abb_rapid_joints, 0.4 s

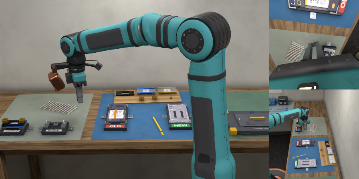R joints -23 2 105 -1 73 -58, 616 230 93, 0 -1 -100, -99 16 0, 14. Camera -651 640 696, 81 -42 -40, -47 -88 -2
MoveAbsJ [-22.7,1.5,105.2,-0.5,73.4,-57.8], vmax, fine, tool0;
g_MoveTo 14.3;

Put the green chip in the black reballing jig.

MoveAbsJ [-32.8,4.4,103.8,-0.1,71.7,-29.3], vmax, fine, tool0;
g_MoveTo 10.4;
